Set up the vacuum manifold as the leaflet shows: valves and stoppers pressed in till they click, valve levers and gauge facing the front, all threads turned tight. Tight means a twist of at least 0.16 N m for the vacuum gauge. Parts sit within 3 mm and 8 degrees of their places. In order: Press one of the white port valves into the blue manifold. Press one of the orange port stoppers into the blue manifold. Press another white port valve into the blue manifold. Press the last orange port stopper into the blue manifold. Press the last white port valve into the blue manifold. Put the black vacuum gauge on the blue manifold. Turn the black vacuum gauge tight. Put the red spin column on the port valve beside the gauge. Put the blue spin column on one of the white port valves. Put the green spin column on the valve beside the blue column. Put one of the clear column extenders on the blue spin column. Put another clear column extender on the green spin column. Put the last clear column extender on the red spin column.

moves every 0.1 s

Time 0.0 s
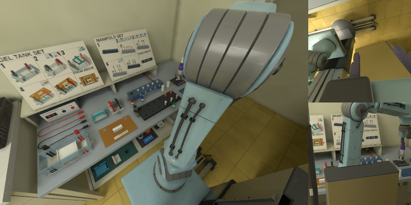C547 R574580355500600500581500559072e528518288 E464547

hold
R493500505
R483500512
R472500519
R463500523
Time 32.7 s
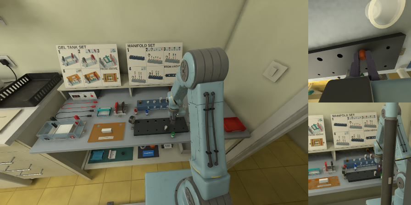C544 R531654366500600500600500508013e535536319 E496544

R495474505
R484471517
R474476530
R468480536
R467482538
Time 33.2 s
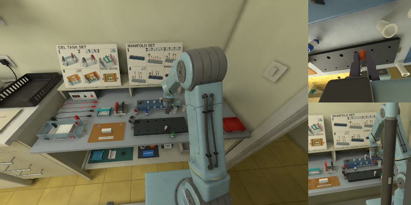C544 R521641376500600500600500508013e531535316 E496544

R466484540
R465484539
R466485538500499501500
R469488535
R478499525500500500500
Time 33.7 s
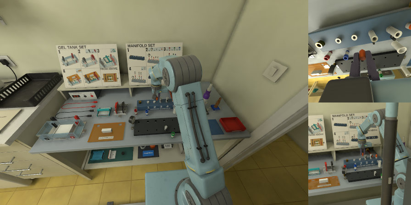C544 R503633397500600500600500509013e522545327 E496544

R488510512
R495512505
R499508502
R500503500
hold
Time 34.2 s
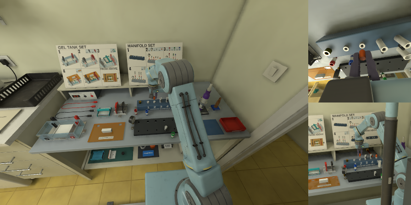C544 R500636400500600500600500509013e520549330 E496544

hold
hold
R501507500
R502513499501500500500
R501514499
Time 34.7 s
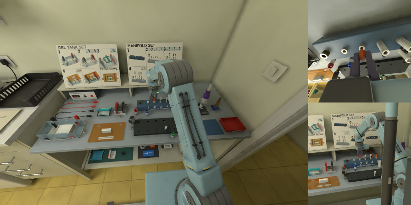C544 R500640400500600500600500509013e520550331 E496544

R500510500
R500509500
R501509499
R501509500
R501512500
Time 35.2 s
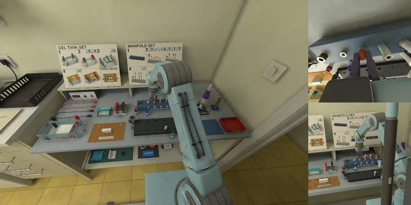C544 R500643401500600501600500509013e520551332 E496544

hold
R501511499
R501507499
R501503499
R501502499
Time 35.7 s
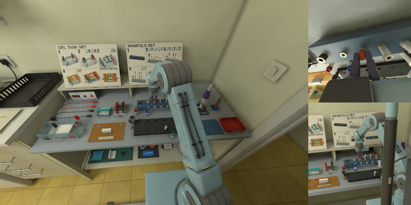C544 R500643400500600501600500509013e520551332 E496544

hold
hold
R500502499499500500510
hold
R500501500
R500497500
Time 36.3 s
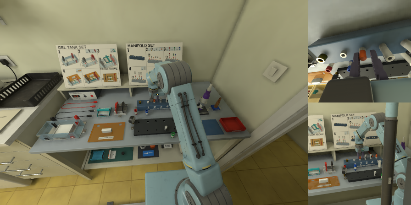C544 R500643400500600500600500509024e520551332 E496544

R499486500
R499475497500500500506
R503472483
R509477469
R514489458
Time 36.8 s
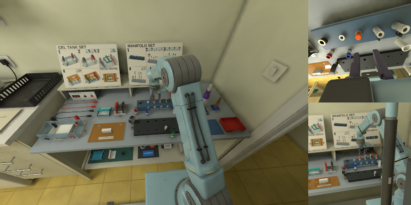C544 R502632391500600501600500509030e522543324 E496544

R515503452
R516509450
R516509450
R516510450
R515510450
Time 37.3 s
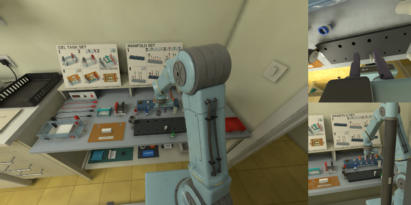C544 R511637364500600500600500509030e528531308 E496544

R515509452
R514509455
R510511468
R506512482
R503510493
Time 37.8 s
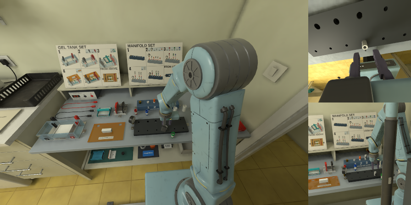C544 R517642347500600501600500509030e531527299 E496544

R501507498
R500504501
R500502501
hold
hold
R501510501500500500494
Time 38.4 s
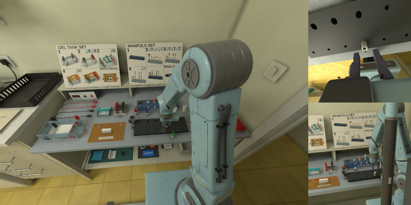C544 R517644347500600500600500509030e531527300 E496544

R502519501
R502521501
R502515500
R502510500
R502506500
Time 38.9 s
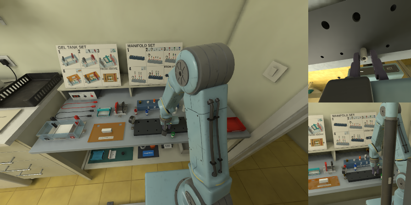C544 R518653347500600500600500509024e529531307 E496544

hold
hold
R500500500500500500477
R500500500
hold
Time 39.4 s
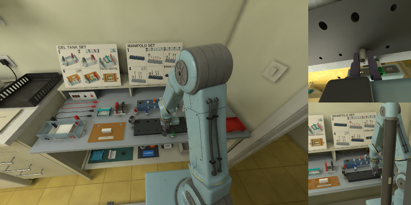C544 R518653347500600500600500509015e529531308 E496544

hold
hold
hold
hold
hold
R498487503
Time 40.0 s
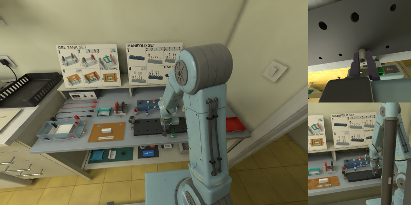C544 R518653347500600500600500509014e529531308 E496544

R495476508
R487475522
R480482537
R475486545
R474487545
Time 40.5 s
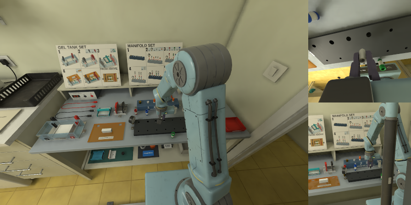C544 R512643358500600500600500509014e527532308 E496544

R474487545
R475487545
R475486546500501500500
R474487546
R474487545500500500500e482524524
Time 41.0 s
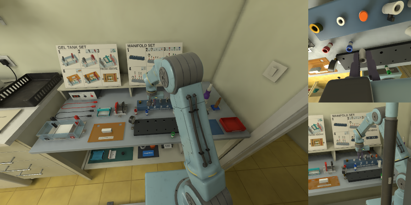C544 R496635386500600499600500508014e520541320 E496544

R477489540
R483496530
R491505518
R496507508
R498506502
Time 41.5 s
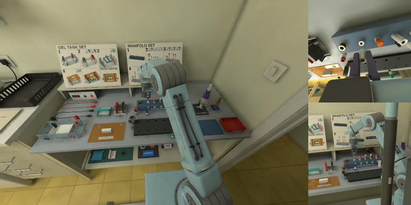C544 R488634399500600499600500508014e514551329 E496544

R500503500
hold
R501501500
hold
R500500500
hold
R500501500
